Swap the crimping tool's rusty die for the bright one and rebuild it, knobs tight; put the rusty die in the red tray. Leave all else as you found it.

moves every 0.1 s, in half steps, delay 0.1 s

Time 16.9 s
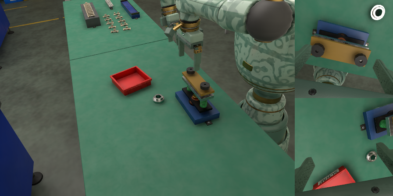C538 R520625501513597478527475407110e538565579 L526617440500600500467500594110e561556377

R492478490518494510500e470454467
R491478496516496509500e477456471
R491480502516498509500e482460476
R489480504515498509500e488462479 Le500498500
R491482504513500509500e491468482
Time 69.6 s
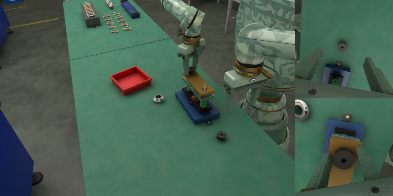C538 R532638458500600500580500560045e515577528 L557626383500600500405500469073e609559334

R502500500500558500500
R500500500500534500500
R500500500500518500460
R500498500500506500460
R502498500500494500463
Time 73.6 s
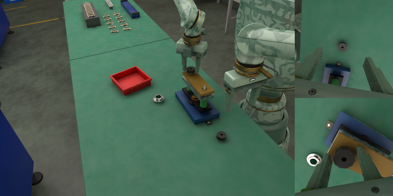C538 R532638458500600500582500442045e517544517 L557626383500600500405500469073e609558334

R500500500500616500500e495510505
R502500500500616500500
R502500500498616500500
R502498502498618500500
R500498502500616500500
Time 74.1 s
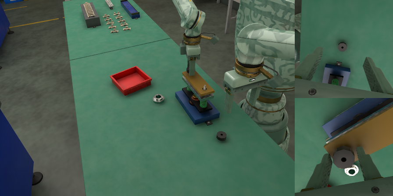C538 R532638458500600500491500400045e515548519 L557626383500600500405500469073e609559334

R500500500500618498500
R500500500500616498500
R502500500500618500500
R502500502500616500500
R502500500500616500500
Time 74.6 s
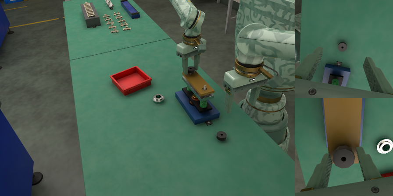C538 R532638458500600500409500458045e514554522 L557626383500600500405500469073e609559334

R500500500500618500500
R500500500500618500500
R500498500500614500500
R502498500500614500500
R502500502500618500500
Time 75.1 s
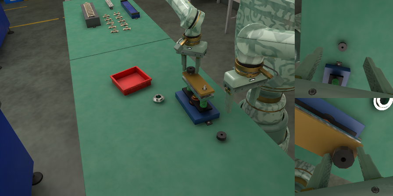C538 R532638458500600500418500558045e514561524 L557626383500600500405500469073e609559334

R502500502500616500500
R500500500500616500500
R500500500500618500500
R500500500500616500500
R502500500500616500500
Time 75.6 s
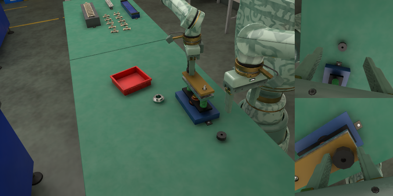C538 R532638458500600500519500598045e514571527 L557626383500600500405500469073e609559334

R502500500500616500500
R502500502500616500500
R500500502500614500500
R500500500500590500500
R502500500500560500500
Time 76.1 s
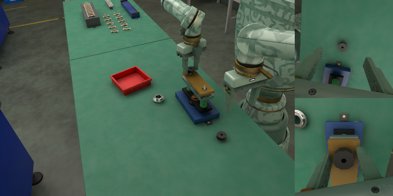C538 R532638458500600500592500539045e515580528 L557626383500600500405500469073e609559334

R502498500500534500500
R500498500500520500460
R500500500500506500460
R502500500500494500460
R500500500500474500500
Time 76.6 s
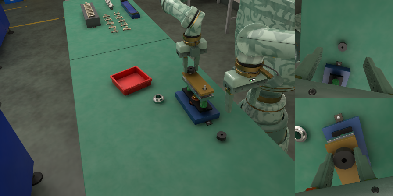C538 R532638458500600500597500524035e515581528 L557626383500600500405500469073e609559334

R500500500500454500500
R500500500500424500500
R502500500500398500500e495462497
R502500500500386500500
R502500500500384500500
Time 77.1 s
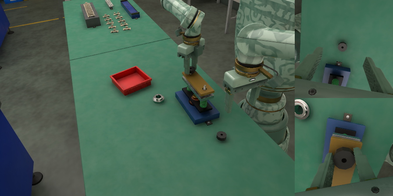C538 R532638458500600500557500582035e514574528 L557626383500600500405500469073e609559334

R502500500500384500500
R504500501500384500500
R504500501500384502500
R504500503500382502500
R504500503500382500500
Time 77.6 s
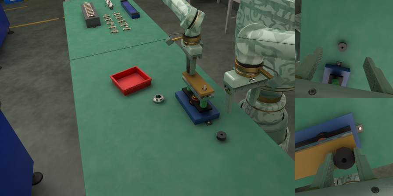C538 R532638457500600500458500591035e514566526 L557626383500600500405500469073e609559334

R504500503500384500500
R504498503500384500500
R503498505500384500500
R501498504500384502500
R501498504500384502500
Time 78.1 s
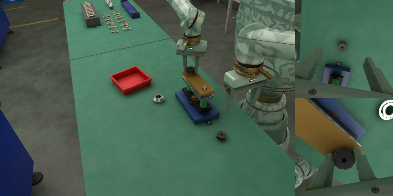C538 R532638457500600500400500509035e514558523 L557626383500600500405500469073e609559334

R501498504500382502500
R499498504502382502500
R499498504502382502500
R499498504500384502500
R497498504500384502500
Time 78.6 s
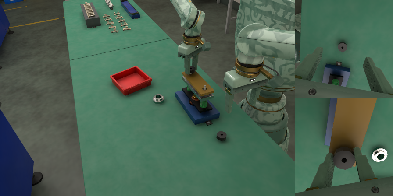C538 R533638457501600500442501418035e515552521 L557626383500600500405500469073e609559334

R497498504499384504500
R498498502499384504500
R498498502499382504500
R498498502498382502500
R496498499498384502500
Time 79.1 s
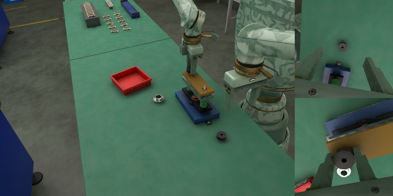C538 R533638458501600501533500406035e516547519 L557626383500600500405500469073e609559334

R498498500498384502500
R498498500498390502500
R498498498498428502500
R498498498
hold
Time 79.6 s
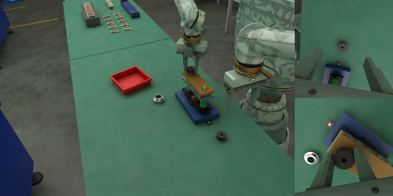C538 R532638458500600501592500461035e517543517 L557626383500600500405500469073e609559334

hold
R498498498498546500510e499502504
R498498498498592500500
R500500500500616500500
R502500502500618500500
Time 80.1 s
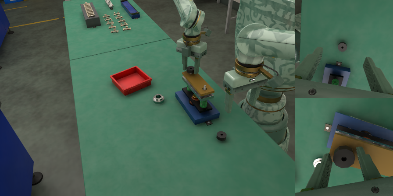C538 R532638458500600500560500420045e516545517 L557626383500600500405500469073e609559334

R502498500500618500500
R502498500500616500500
R500500500500616500500
R500500500498616500500
R500500500498616500500
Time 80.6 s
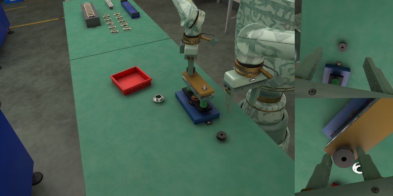C538 R532638458500600500470500404045e515549519 L557626383500600500405500469073e609559334

R502500502500616500500
R500500500500616500500
R502500500500616498500
R500498500500616500500
R500500500500616500500
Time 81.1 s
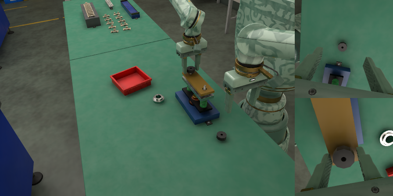C538 R532638458500600500401500488045e514556523 L557626383500600500405500469073e609559334

R502500500500616500500
R502500502500616500500
R502500502500616500500
R500500500500616500500
R500500500500616500500e500526508
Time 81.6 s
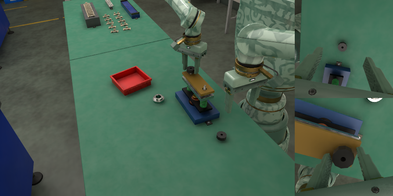C538 R532638458500600500432500574045e514563525 L557626383500600500405500469073e609559334

R500500500500612500500
R502500500500598500500
R502500500500576500500
R502498500500552500500
R502498500500532500460
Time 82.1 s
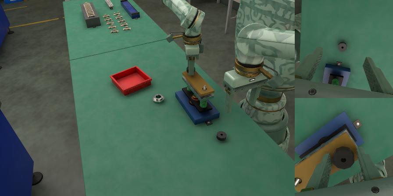C538 R532638458500600500514500599045e514570527 L557626383500600500405500469073e609558334

R500500500500512500460
R500500502500498500460
R502500502500488500490
R502500502500478500490
R502500502500460500490
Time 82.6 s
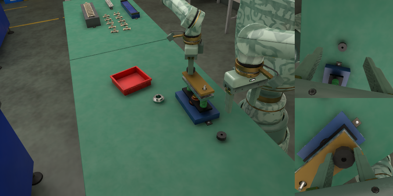C538 R532638457500600500513500599035e514570527 L557626383500600500405500469073e609558334

R502500502500442500500
R500500502500418500500
R500500502500394500500
R500500502500384502500
R500500502500384502500
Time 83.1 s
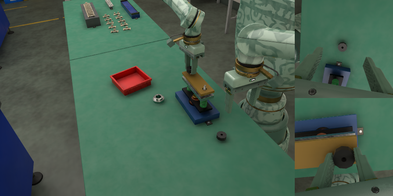C538 R532638457500600500449500586035e514566526 L557626383500600500405500469073e609558334

R500500502500382502500
R500500502500380502500
R500500502500382502500
R500500502500382502500
R500500502500382502500
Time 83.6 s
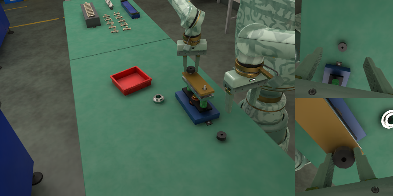C538 R532638458500600500400500499035e514558523 L557626383500600500405500469073e609558334

R500500502500382502500
R500500502500382502500
R500498502500382502500
R500498502500382502500
R500496502498382502500
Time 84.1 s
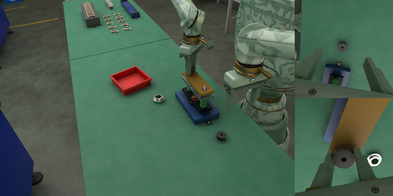C538 R532638458501600501451501413035e515552521 L557626383500600500405500469073e609558334

R500496502498384502500
R500496500498382502500
R500496500500382502500
R500496500502382502500
R500496500502384502500
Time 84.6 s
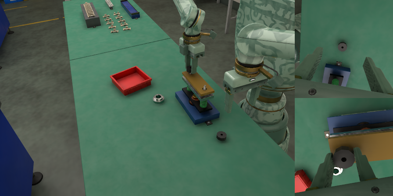C538 R532637458500600500560500420035e516545518 L557626383500600500405500469073e609558334

R500496500500392500500
R500496500500430500500
hold
hold
R502500500500500500500
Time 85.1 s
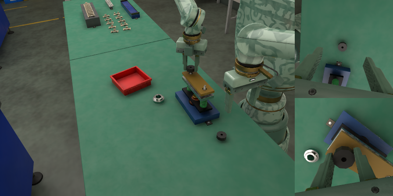C538 R532637458500600500592500460035e517543517 L557626383500600500405500469073e609558334

R502496500 Le500508498
R500484500500506500500
R500468502500514500500
R499458506500522500500
R497460516500526500500
R489474535500528500500
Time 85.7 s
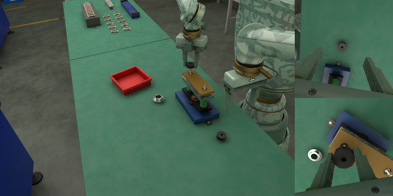C538 R532631458500600500588500453035e518540520 L557626383500600500405500469073e609559333

R481492553500530500500
R478504569500534500500
R475506576500536500500
R474508578500536500500
R475512576502536500500 L499500504
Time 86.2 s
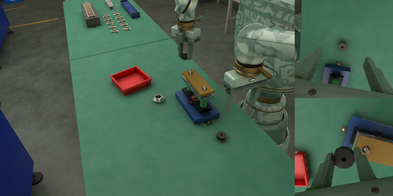C538 R526629474500600499568500427035e520540540 L557626383500600500405500469073e609559333

R478518567502538498500e512528574 L494502519
R482526558500538498500e509550567 L486502538
R485542546500536500500e504562552 L477506565
R489554536502538502500 L469508586
R494568521502538500500 L464508597
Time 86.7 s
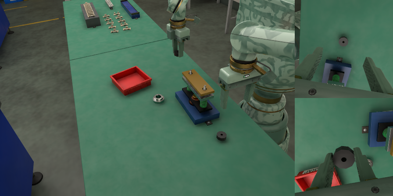C538 R522635488501600499544499410035e522549554 L554627390500600500405500469073e601560336

R498576508500536500500 L464508599
R500584502500532500500e489572494 L464508599
R500588500500526502500 L466510599
R500592500498516502500 L464508601
R502590500 L467508595
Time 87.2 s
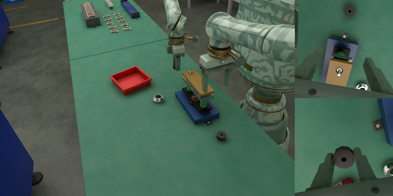C538 R521656491500600501514501401035e520564553 L545629416501600500405500469073e577562352

R502570500 L472506580
R502546500 L478504559
R500530498500500500500 L486502538
R500522498 L494502521
R500510498 L496500507
